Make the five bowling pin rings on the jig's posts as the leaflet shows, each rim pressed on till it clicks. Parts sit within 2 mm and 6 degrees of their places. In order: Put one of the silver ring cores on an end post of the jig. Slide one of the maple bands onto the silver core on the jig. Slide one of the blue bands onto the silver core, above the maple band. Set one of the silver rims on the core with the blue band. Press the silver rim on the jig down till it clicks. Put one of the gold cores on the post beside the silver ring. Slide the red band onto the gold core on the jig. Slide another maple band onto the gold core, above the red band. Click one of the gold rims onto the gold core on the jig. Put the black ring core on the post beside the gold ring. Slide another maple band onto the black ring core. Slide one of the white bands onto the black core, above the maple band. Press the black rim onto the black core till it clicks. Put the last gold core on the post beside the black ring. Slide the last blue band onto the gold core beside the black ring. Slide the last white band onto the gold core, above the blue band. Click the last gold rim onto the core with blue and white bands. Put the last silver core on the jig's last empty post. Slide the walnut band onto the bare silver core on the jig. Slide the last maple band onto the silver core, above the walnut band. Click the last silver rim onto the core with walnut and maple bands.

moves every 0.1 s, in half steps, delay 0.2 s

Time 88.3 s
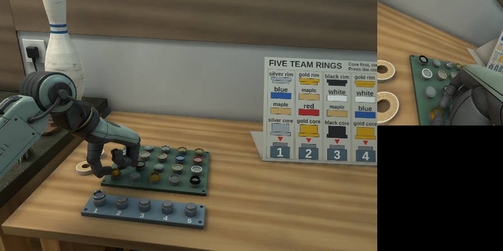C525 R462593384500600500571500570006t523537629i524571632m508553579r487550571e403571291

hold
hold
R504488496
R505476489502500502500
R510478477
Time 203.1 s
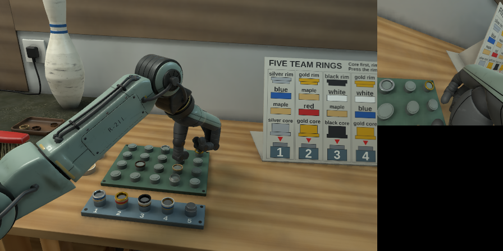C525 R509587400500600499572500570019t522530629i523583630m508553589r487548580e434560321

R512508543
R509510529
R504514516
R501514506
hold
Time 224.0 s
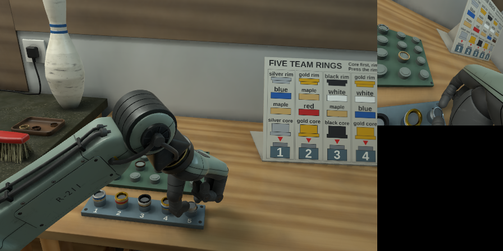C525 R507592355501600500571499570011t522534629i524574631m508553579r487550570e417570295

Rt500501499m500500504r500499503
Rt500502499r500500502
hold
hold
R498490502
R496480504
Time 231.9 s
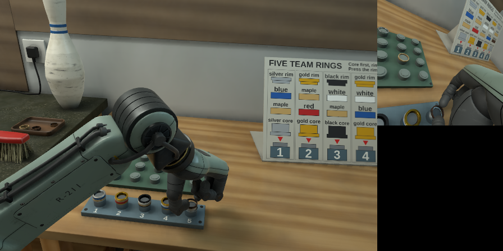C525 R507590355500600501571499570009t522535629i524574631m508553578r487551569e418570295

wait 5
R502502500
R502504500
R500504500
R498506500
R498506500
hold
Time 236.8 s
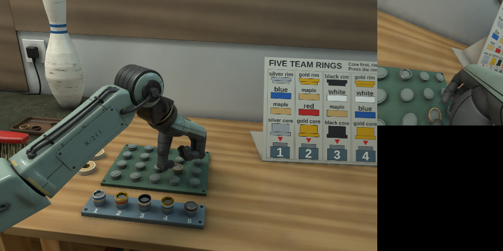C525 R499591392500600500571500570019t522530629i523583631m508552589r487549579e424566310

R498514498
hold
hold
hold
hold
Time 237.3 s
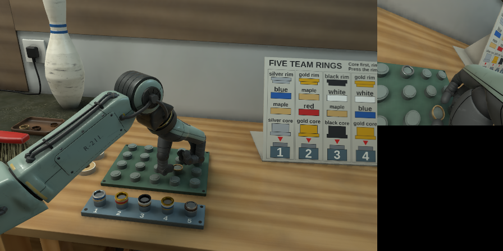C525 R499594392500600500571500570019t522530629i523583631m508552589r487549579e423566309

R500502500t500502500i500498500
Rt500505500i501495500
Ri501495500
Ri501495500
Ri500495500
Rt500502500i500495500
Rt500502500i500495500
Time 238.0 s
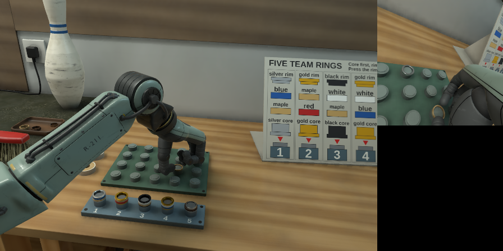C525 R499594392500600500572500570010t522535629i524576631m508552589r487549579e423566309

Ri500499500
Rt500501498i500498498m500500499r500500499
Rt500503498i501496498m500500496r500500496
Ri501496498
Ri501495498m500500496r500500496
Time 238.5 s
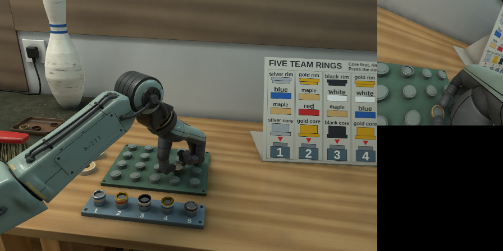C525 R499594392500600500572500570009t522535629i524574631m508552588r487549578e423566309

Rm500500496r500500497
Rm500500496r500500497
Rm500500496r500501497
R500498500
R500486498m500501497r500501497
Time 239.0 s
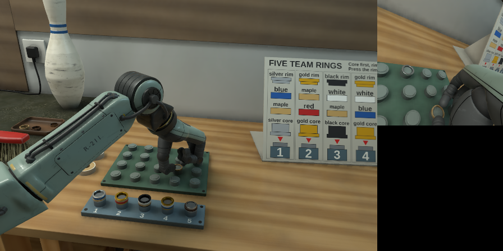C525 R499594391500600500572500570009t522535629i524574631m508553582r487549573e423566309

R501474494
R505472485
R507478473
R510484459
R513488446
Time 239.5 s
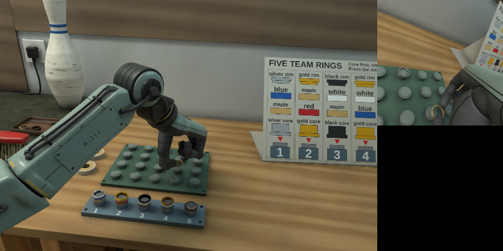C525 R500589388500600500572500570010t522535629i524574631m508554578r487550569e424566309

R518492436
R519498430500500502500
R517500426
R517498426
R515502432498500502500
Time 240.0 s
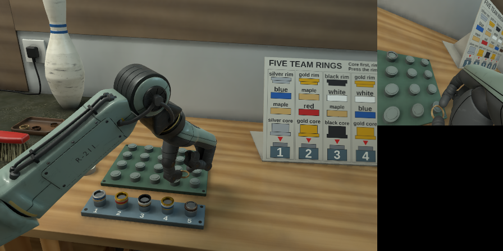C525 R504587373500600501571500570010t522535629i524574631m508554578r487550569e422568303

R514506440
R512508455
R507510469
R504512483
R503514494
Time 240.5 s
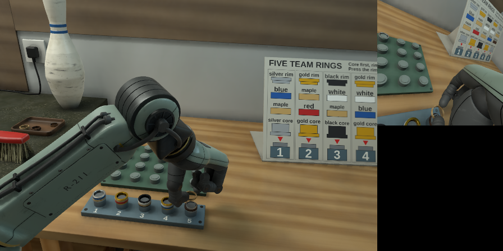C525 R507588357499600501571500570010t522535629i524574631m508554578r487550569e420569297

R502508498
hold
R500500500
hold
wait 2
R498502500
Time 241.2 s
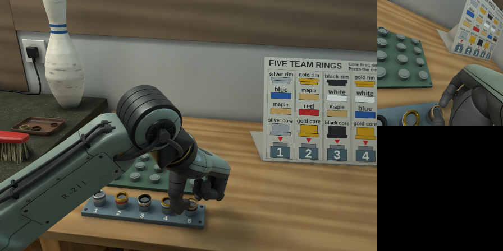C525 R508590355499600500571501570010t522535629i524574631m508554578r487550569e419569296

hold
R498502500
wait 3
R500502498
hold
hold
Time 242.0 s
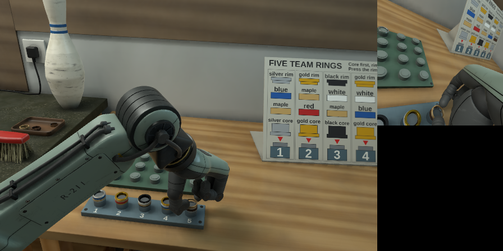C525 R507591355499600500571501570010t522535629i524574631m508554578r487550569e419569296

hold
R502500500
hold
R500502500
hold
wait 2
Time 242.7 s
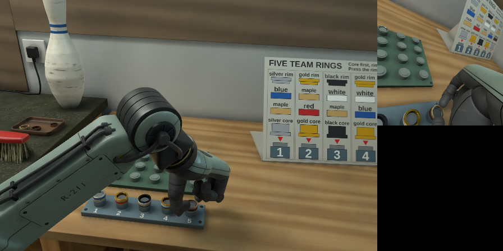C525 R507591355499600500571501570010t522535629i524574631m508554578r487550569e419569296

Rt500502499i500498499
Rt499500500i500499500
Rt500499500i500501500
hold
Rt500498500i500502500
Rt500496500i499506500m500499505r500499505
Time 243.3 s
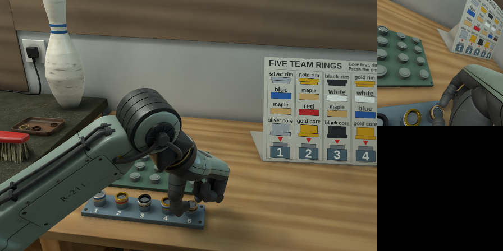C525 R507591355499600500571501570011t522534629i524574631m508554578r487550569e419569296

Rt500494500i499508500m500500507r500499507
Rt500496500m500500507r500499507
Rt500499500m500500506r500499505
hold
Rr500500502
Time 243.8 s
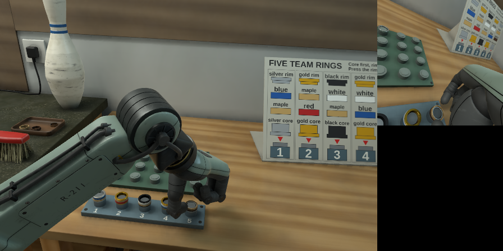C525 R507591355499600500571501570020t522529629i523582631m508553587r487548577e419569296

Rm500500501
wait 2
R498492502
R498486504
R497484512
R496486520
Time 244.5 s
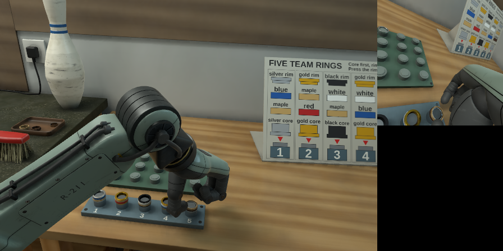C525 R507590355499600500571501570019t522529629i523583631m508553589r487548579e419569296

R491488533
R488490545
R483494556
R478494564
R475496577
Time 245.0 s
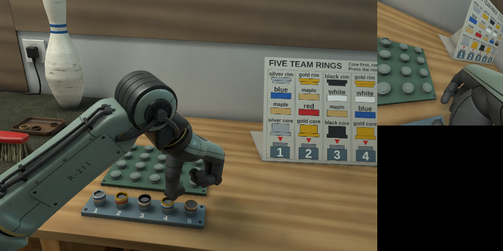C525 R505587366499600500571501570019t522529629i523583631m508553589r487548579e421568300

R474498585500500498500
R473500589
R473500591
R473500589
R472502587
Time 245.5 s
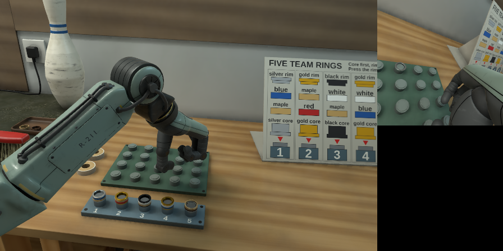C525 R498587386499600499572501570019t522529629i523583631m508553589r487548579e423567307

R474502581502500498500
R475504571
R480504558
R485504548
R489506535
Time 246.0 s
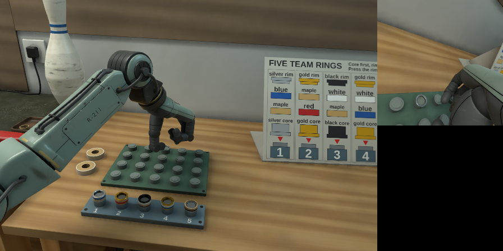C525 R491587410500600499572500570019t522529629i523583631m508553589r487548579e425563321

R492508525
R495514513
R496516504
R498510502
hold
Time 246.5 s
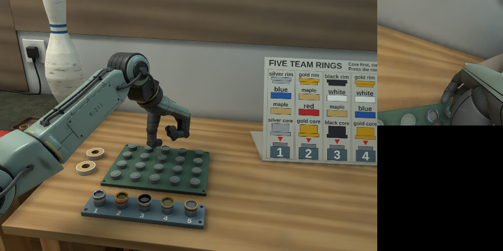C525 R490590416500600500572500570019t522529629i523583631m508553589r487548579e425561324

hold
hold
R500506498
R500512498
R500514498
R500512498
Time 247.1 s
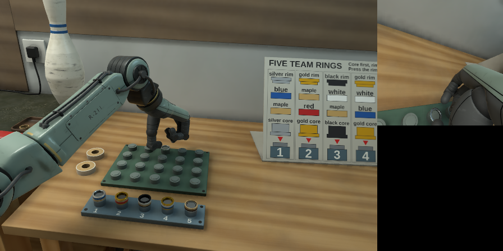C525 R489592416500600500572500570019t522529629i523583631m508553589r487548579e425562323

hold
R500502500
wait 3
Rt500502500i500498500
Rt500505500i500494500
hold
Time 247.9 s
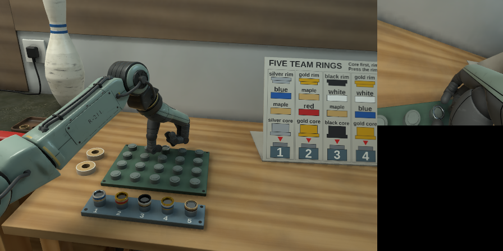C525 R489594416500600500572500570019t522530629i523582631m508553589r487548579e424562322

Ri501494499
Rt500502499i501494499
Ri501495500
Rt500502499i500495500
Rt500500499i500499499
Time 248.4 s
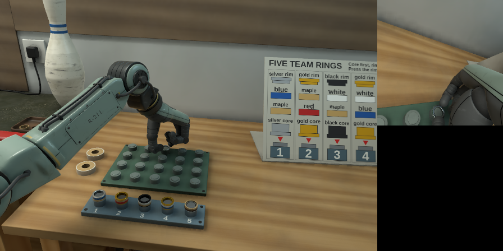C525 R489594416500600500572500570010t522535629i524574630m508553589r487548579e424562322

Rt501503499i501498498m500500497r500500497
Rm500500496r500500496
Rt500504499i500496499
Rm500500496r500500497
Rm500500496r500500497
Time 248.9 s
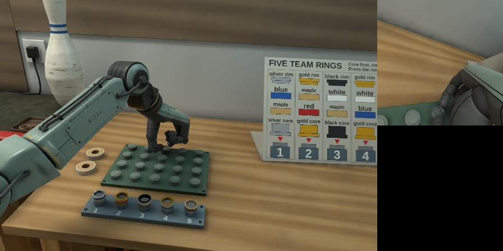C525 R489594416500600500572500570009t523535629i524574631m508553586r487548576e424562322

Ri501495498m500500496r500500497
Rm500500496r500501497
hold
R500498500
R500494500m500501498r500501498
